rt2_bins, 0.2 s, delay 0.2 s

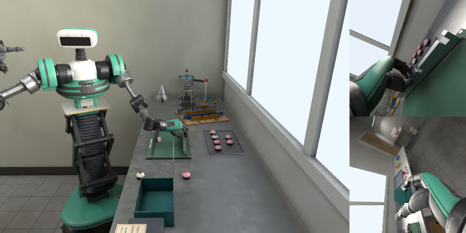R 426 -341 526, 68 73 -4, 66 -63 -40, 96, tips 15 -12 123, 21 106 124, 4 106 125, -13 107 122, -28 104 102. L 585 395 59, -22 62 -75, -46 -75 -48, 5, tips 16 -36 124, 25 -57 125, 6 -56 125, -10 -43 56, -22 -42 51. Base. Camera 1718 -299 660, -82 46 -35, 49 87 0

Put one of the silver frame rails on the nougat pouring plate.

0 128 128 128 128 128 128 0 128 128 128 128 128 128 128 128 128 128 128 128 128 128 128 129 128 126 128 128 128 255 128 128 128 128 128 128 128 128 128 128 128 128 128 128 128 128 128 128
